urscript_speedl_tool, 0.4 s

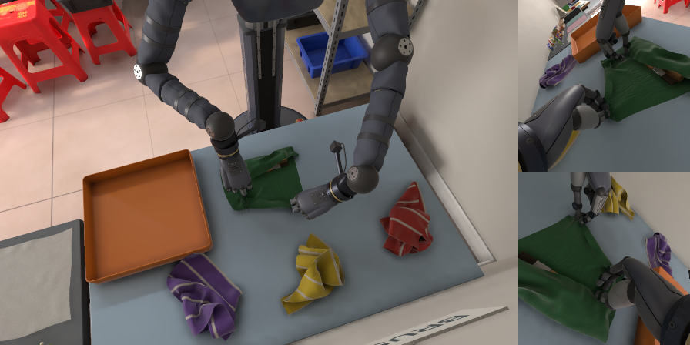R -75 828 383, -4 99 14, 35 15 -93, 8, tips 15 36 125, 24 58 126, 6 59 125, -10 40 66, -21 39 60. L 109 826 310, -4 99 12, 96 0 29, 0, tips 20 -53 122, 23 -69 125, 6 -55 124, -10 -43 56, -22 -42 50. Base. Camera 847, -3 89 45, 100 3 0

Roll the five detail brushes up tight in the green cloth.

speedl(in_tool([0.000, 0.001, 0.010, -0.08, -0.01, 0.00]), a=5) # right
rq_move(235) # right
set_thumb([0.000, 0.000, 0.000]) # right
set_index([0.000, 0.000, 0.000]) # right
set_middle([0.000, 0.000, 0.000]) # right
set_ring([0.000, 0.000, 0.000]) # right
set_little([0.000, 0.000, 0.000]) # right
speedl(in_tool([0.000, 0.000, 0.000, 0.00, 0.00, 0.00]), a=5) # left
rq_move(255) # left
set_thumb([0.000, 0.000, 0.000]) # left
set_index([0.000, 0.000, 0.000]) # left
set_middle([0.000, 0.000, 0.000]) # left
set_ring([0.000, 0.000, 0.000]) # left
set_little([0.000, 0.000, 0.000]) # left
set_base([0.000, 0.000, 0.000])
